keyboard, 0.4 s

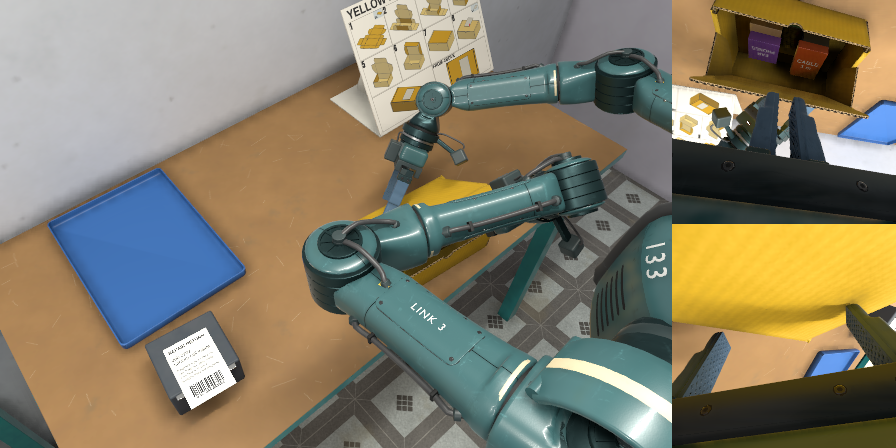R 99 776 677, -37 79 -49, -8 -55 -83, 110. L 227 653 544, -30 83 48, -84 2 -55, 12. Base. Camera 879, 0 78 63, 100 1 0

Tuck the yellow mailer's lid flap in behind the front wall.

L> a11 f14 w13 e1
